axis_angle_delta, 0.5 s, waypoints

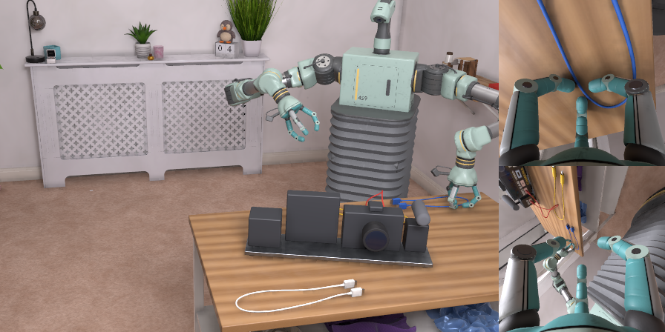R 414 -178 191, 26 70 -67, -93 -1 -37, 56, tips 0 -36 147, 31 18 146, -31 18 147. L 420 362 -1, 1 0 -100, -81 -59 0, 24, tips 0 20 132, 18 -10 133, -17 -10 133. Base. Camera 2399 328 854, -88 -32 -36, -35 94 2

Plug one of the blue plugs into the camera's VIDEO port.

right position: 0.0 0.0 0.0; rotation: -0.04 1.00 0.03 0.1; gripper: 5.6; thumb: 0.0 0.1 0.0; index: 0.0 0.0 0.0; middle: 0.0 0.0 0.0
left position: 0.0 0.0 -0.2; rotation: -0.34 0.94 -0.07 0.1; gripper: 0.9; thumb: 0.0 -0.7 0.0; index: -0.7 0.4 0.0; middle: 0.7 0.4 0.0
base: 0.0 0.0 0.0
